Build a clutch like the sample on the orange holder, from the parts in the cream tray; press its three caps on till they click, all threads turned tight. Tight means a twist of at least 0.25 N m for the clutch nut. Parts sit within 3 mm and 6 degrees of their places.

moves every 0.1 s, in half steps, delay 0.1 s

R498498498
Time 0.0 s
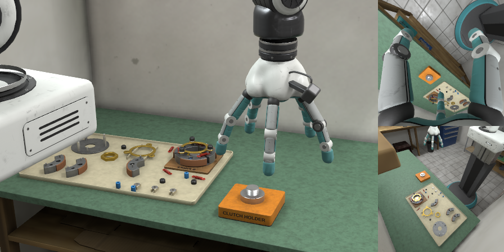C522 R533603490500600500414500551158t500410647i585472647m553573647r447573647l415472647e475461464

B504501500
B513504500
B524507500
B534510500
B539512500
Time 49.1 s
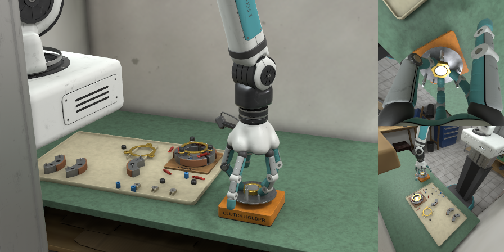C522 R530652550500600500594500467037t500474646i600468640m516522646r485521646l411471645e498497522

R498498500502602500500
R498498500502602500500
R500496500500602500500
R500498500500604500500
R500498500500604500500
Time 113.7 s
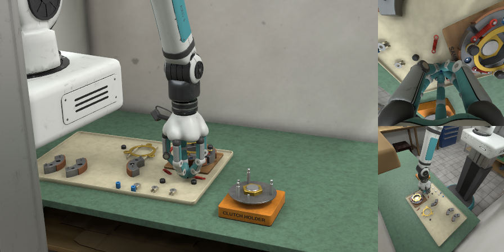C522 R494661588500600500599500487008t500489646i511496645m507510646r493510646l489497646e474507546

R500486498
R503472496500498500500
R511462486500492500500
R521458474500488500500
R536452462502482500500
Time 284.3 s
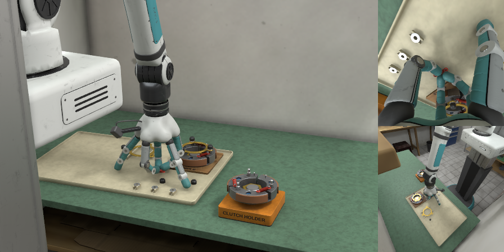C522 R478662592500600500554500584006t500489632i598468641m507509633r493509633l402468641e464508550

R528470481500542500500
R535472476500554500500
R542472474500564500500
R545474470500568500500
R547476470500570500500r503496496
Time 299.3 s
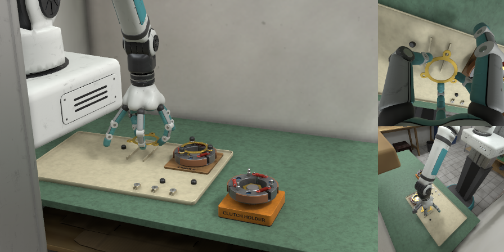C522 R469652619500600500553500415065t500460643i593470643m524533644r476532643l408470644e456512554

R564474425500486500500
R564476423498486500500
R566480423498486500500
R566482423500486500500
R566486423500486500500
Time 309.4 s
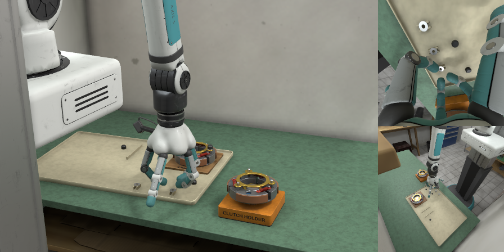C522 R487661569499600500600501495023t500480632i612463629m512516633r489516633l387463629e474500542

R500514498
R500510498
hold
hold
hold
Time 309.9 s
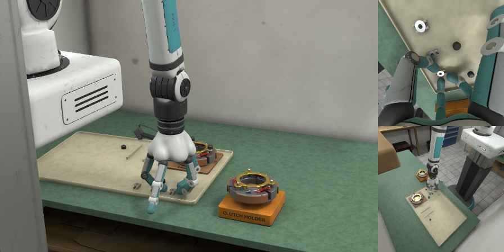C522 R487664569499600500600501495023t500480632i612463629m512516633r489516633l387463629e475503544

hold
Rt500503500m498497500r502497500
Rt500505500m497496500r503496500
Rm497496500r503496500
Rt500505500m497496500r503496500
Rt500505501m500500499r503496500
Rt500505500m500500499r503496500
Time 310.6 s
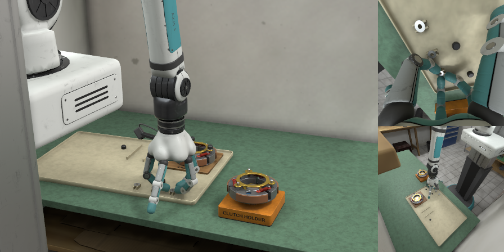C522 R487664569500600500600500495013t500486632i612463629m509513634r492511633l387463629e475503544

Rt500500499m499498499r500499500
Rt500502498i498501502m497496498r501497497l502501502
Rt500503497i494502505r502496496l506502505
Rr502497497
Rt500503498i494502505l506502505
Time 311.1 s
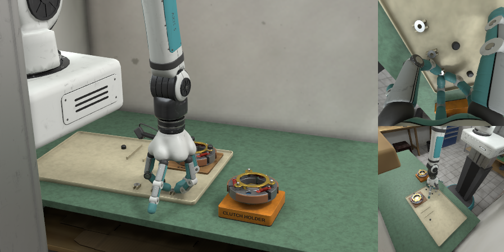C522 R487664569500600500600500495011t500487632i609464632m509512633r493510633l390464632e475503544

R500500500i494502505l506502505
R502500502i494502505l506502505
R503500505i494502504l506502504
R503498505i494502504l506502504
hold
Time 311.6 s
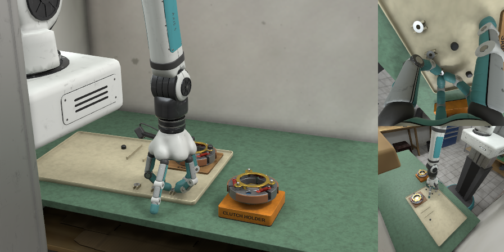C522 R487664570499600500600501495009t500488632i600467639m508511632r493510632l399467639e475503544

Ri495502503l505502503
R502496500
R500494500
R500494498t500503498i497501502m499499499l503501501
hold
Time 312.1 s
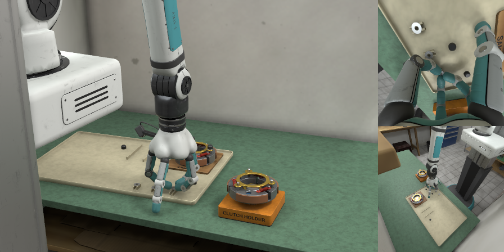C522 R487663570499600500600501495008t500488632i595469642m507510632r493510633l405469642e475503544

hold
hold
R501490496
R503482496
R513474494
R526466493
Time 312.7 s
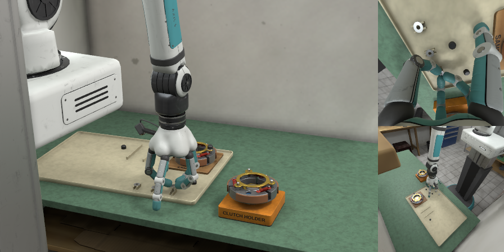C522 R488661570499600500600501495008t500488632i594469643m507510632r493510633l407470643e475501543

R543462488
R556462485
R569460481
R580460479
R586464478
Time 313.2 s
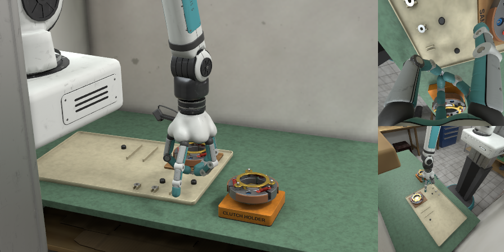C522 R501651567499600500600501495008t500488632i594469643m507510632r493510633l407470643e481494535

R588468479500498498500
R582474479
R571480481
R556490485
R541498488
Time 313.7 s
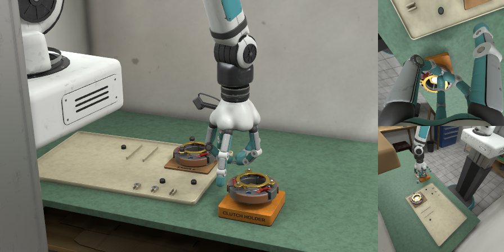C522 R523644562500600501600500496008t500488632i594469643m507510632r493510633l407470643e490491526

R522502492
R509504496
hold
hold
hold
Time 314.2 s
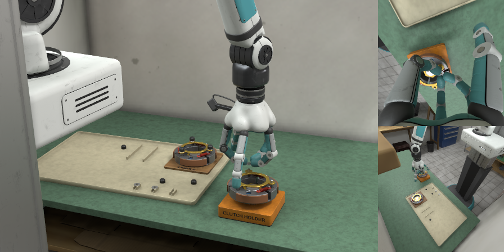C522 R529644560500600500600500496008t500488632i594469643m507510632r493510633l407470643e493493524

hold
hold
R498498500
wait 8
R500506500
R500514500
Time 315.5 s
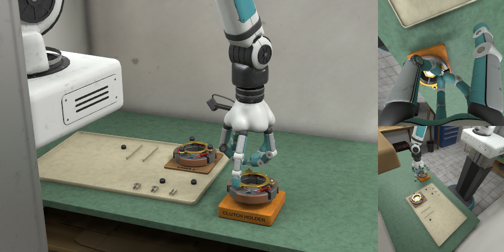C522 R529644561500600500600500496008t500488632i594469643m507510632r493510633l407470643e493493525

R500514500
R498510498
R498508498
R498506498
hold
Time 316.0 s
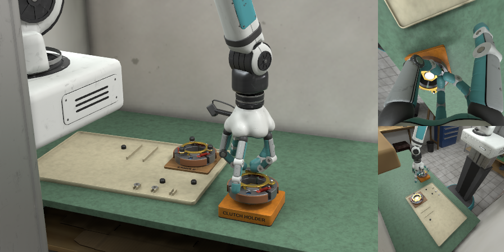C522 R529648561500600500600500496008t500488632i594469643m507510632r493510633l407470643e494496526

hold
hold
Rt500501499r501498499
Rt500500499m499500500r500499500
Rt500499500m500501500r500501500
Rm501501500r499501500
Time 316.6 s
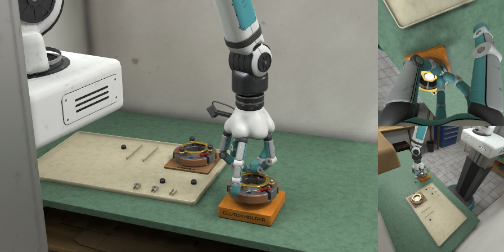C522 R529648561500600500600500496008t500488632i594469643m507510632r492510633l407470643e494496526

Rt500498500m501502500r499502500
Rt500498500m501502500
Rt500494501i509497494m503505501r497504500l491497495
Ri512496492m503504501r497504500l489496493
Ri515495489l485495490
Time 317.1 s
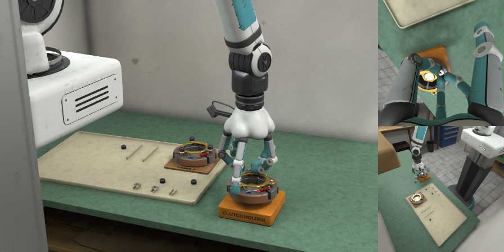C522 R529648561500600500600500496016t500483633i598468641m509513632r490513633l403469641e494496526

Rt500498500i511497491l488496491
Ri507498494m501501500l491497493
Ri504499496
hold
hold
R498484498
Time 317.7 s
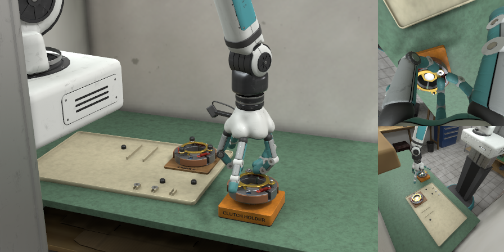C522 R529648561500600500600500496023t500480633i611464630m511516633r489516633l388463630e494496526

R494470499
R473470505i501500500
R449476510
R426486516
R411494519
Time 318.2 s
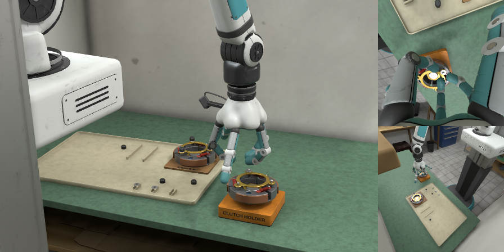C522 R523643562500600500600500496023t500480633i613463629m511516633r489516633l388463629e490490526

R402502520
R400508521
R398512521
R400516521500502502500
R411518519
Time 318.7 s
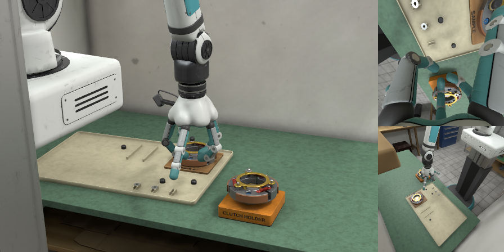C522 R496644568501600500600499496023t500480633i613464629m511516633r489516633l388463629e476487534

R424520514
R443518511
R460516506
R479512502
R492506500
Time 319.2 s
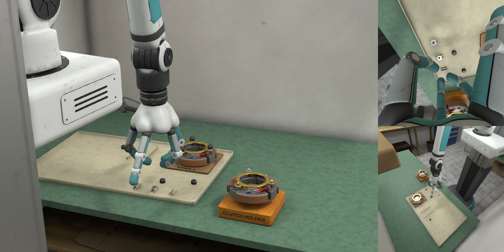C522 R477649573500600500600500495023t500480633i613464629m511516633r489516633l388463629e465490541

hold
R500500498
hold
hold
hold
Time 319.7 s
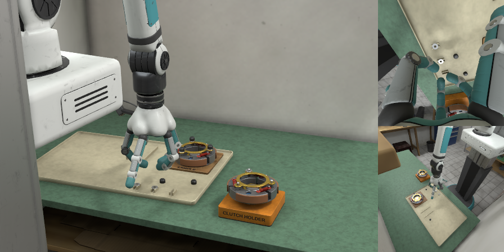C522 R476651573500600500600500495023t500480633i613464629m511516633r489516633l388463629e465491542

hold
R503498496
hold
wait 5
R500520498
R500542498
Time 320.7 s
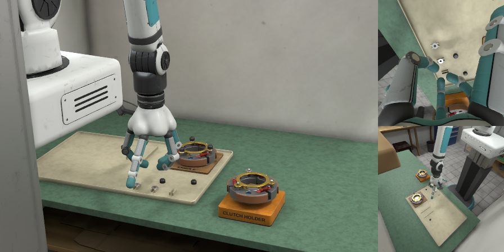C522 R477651573500600500600500495023t500480633i613464629m511516633r489516633l388463629e465491542

R501546496
R500536498
R501528496
R501522496
R500514498
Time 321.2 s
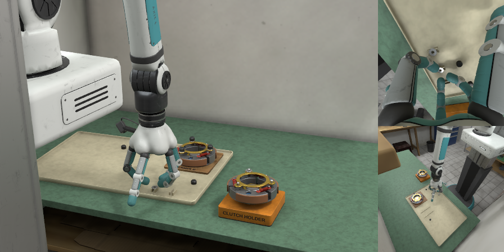C522 R477662573500600500600500495023t500480633i613464629m511516633r489516633l388463629e467501546

R500508498
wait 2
R500498498
hold
Rt500502500m499499500r501498500
Rt500505500m497496500r503496500
Rt500505500r503496500
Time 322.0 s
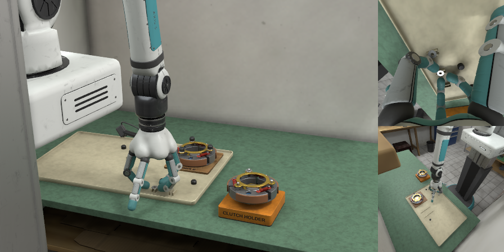C522 R476664573500600500600500495022t500481633i613464629m511516633r489515633l388463629e467503547

Rt500505500m497496500r503496500
Rt500505500m500499500r503496500
Rt500505500r503496500
Rt500501499m499499499r501499499
Rt500502497i499500501m497497497r502497497l502501501
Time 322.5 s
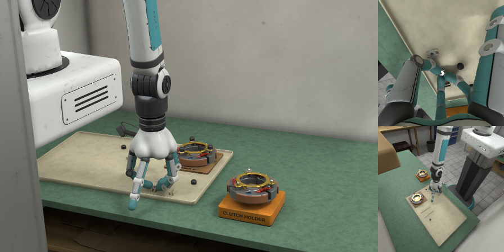C522 R477664573500600500600500495012t500487634i613464629m509513633r492511634l388463629e467503547

Rt500503496i495501504m497496497r502496496l505502505
R502500500t500503498i493502506r501498498l506502505
R502500502t500503498i494502505l506502505
R501498504i494502505l506502505
R503498505i494502505l502501502
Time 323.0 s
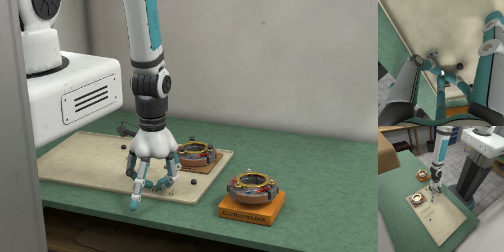C522 R477664573500600500600500495011t500487632i607465634m508512633r493510632l395466636e467503547

Ri494502504m499498499
R502496500i497501502m499499499
R502496500
R502496500t500503498i497501501r502497498
R500494498i497501502l501500500
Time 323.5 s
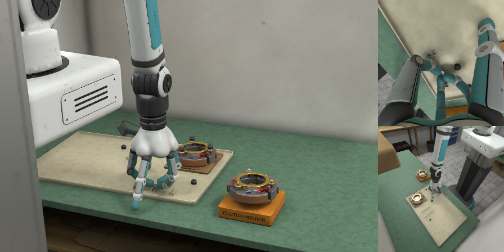C522 R477664574500600500600500495009t500488632i600467639m507510631r492510632l397467638e467503547

Ri496501502
Ri495501503l501500501
R501498496i496501502l504501503
hold
Rl502500501
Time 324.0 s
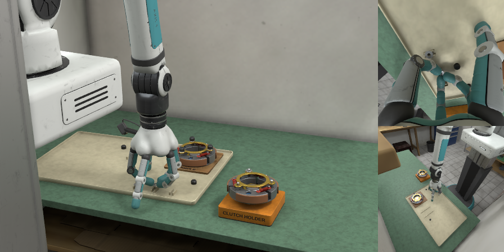C522 R477663574500600500600500495008t500488632i595469642m507510631r492510632l398467639e467503547

hold
R500490498
R503482494500498500500l501501500
R513476488500496500500
R526470483500492500500l503501502
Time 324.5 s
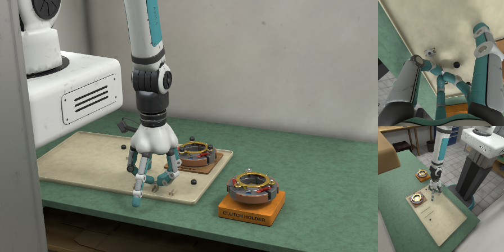C522 R477661574500600500600500496008t500488632i594469643m507510631r492510632l401468640e467501546

R538466473500486500500l504501502
R550464465500482500500
R562464455500480500500
R571466451500476500500
R573468449500474500500
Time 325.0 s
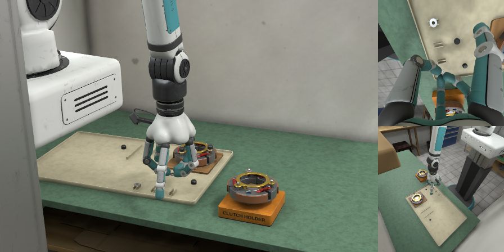C522 R489652566500600500600500509008t500488632i594469643m507510631r492510632l406469643e475493538

R576470448500474500500
R576474448500474500500
R576476448500476500500
R569482450498476498500
R561486457498478498500
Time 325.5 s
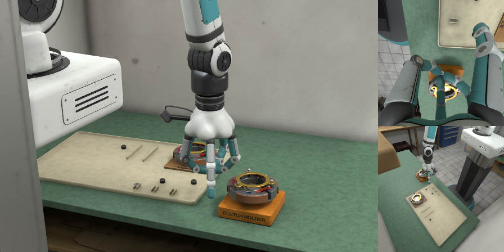C522 R510645552499600501594501534008t500488632i594469643m507510631r492510632l406469643e487487525

R549492467500484500500
R536500474500488500500
R520504483
R507504493
R500502498500498498500
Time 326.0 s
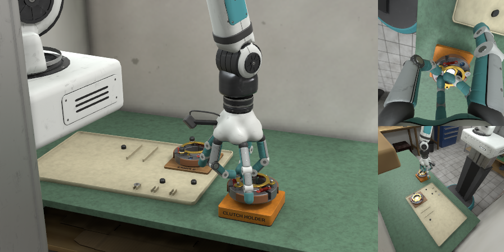C522 R522644544499600500588500547008t500488632i594469643m507510631r492510632l406469643e493487519

hold
hold
hold
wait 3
R498498500
Rt500502499r503497498
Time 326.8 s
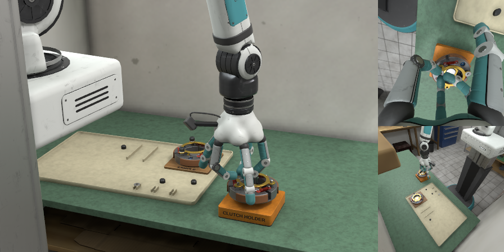C522 R522644544500600500588500547008t500488632i594469643m507510631r492510632l406469643e493487519

hold
hold
hold
hold
hold
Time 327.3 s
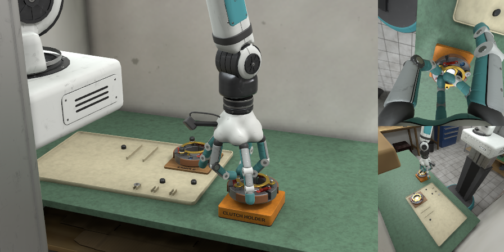C522 R522644544500600500588500547008t500488632i594469643m507510631r493510633l406469643e493487519

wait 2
R498506498
R498514498
R500514498
R500510498
R500508498
